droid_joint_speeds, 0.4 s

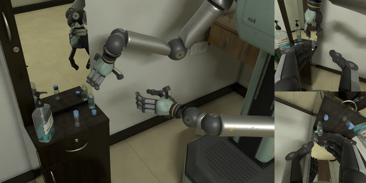R joints 27 12 15 86 -66 -105 18, 606 -420 170, 20 -37 -91, 88 47 1, 35, tips 0 -27 145, 23 25 146, 0 25 146, -23 25 146. L joints 18 10 -48 84 -29 6 107, 495 -211 183, 27 -96 -8, -96 -27 0, 50, tips 0 35 145, 23 -33 147, 0 -33 147, -23 -33 147. Torso joints 604. Camera 1048 550 896, -45 -67 -59, -84 54 3

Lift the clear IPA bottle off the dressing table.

[0.00, -0.01, 0.01, 0.01, 0.00, -0.01, -0.01, 0.72, 0.000, 0.000, 0.000, 0.000, 0.000, 0.000, 0.000, 0.000, 0.000, 0.000, 0.000, 0.000, 0.00, 0.01, -0.01, 0.02, 0.01, -0.01, 0.02, 0.60, 0.000, 0.000, 0.000, 0.000, 0.000, 0.000, 0.000, 0.000, 0.000, 0.000, 0.000, 0.000, -0.090]
